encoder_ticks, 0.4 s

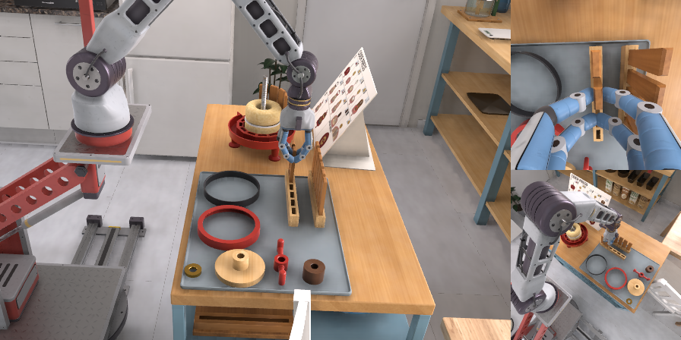R joints 10 36 103 0 41 -10, 779 -92 136, 0 0 -100, 100 0 0, 4, tips 18 -7 146, 18 13 146, -18 5 145, -18 -5 145. Torso joints 503. Base. Camera 645 -1350 859, 2 85 -53, 100 1 5
2156,2453,3225,2049,2514,1938,4,18,-7,146,18,13,146,-18,5,145,-18,-5,145,503,0,0,2048

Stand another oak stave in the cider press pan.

2156,2416,3217,2049,2558,1941,0,18,24,125,18,-32,113,-18,-35,112,-18,35,113,503,0,0,2048
